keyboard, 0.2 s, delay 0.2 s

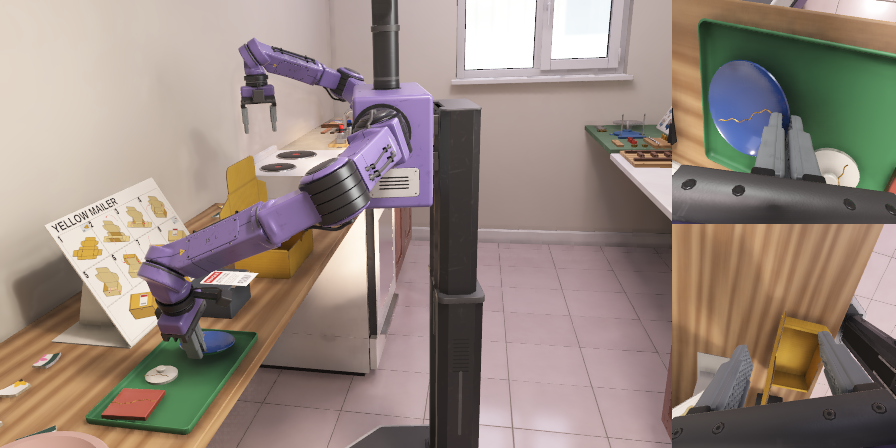R -234 247 1764, 0 100 0, 98 0 20, 70. L -297 565 1030, 7 94 34, -22 35 -91, 8. Base. Camera 1439, -1 30 95, 100 5 0

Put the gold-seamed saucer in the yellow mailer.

L> d1 r33 w4 x8
